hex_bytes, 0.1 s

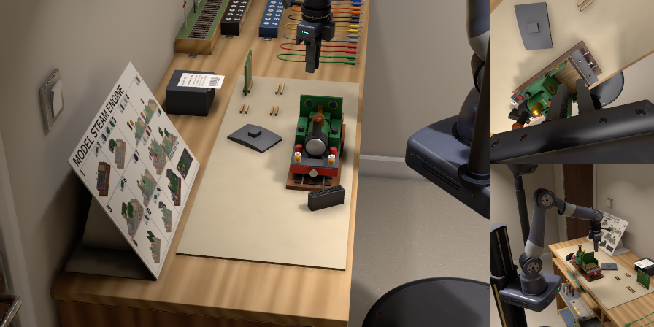R 159 852 1770, -2 100 0, 45 1 89, 16. Base. Camera 1904, 0 54 84, 100 0 0

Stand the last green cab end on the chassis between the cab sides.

94789781E801800970D42800800800
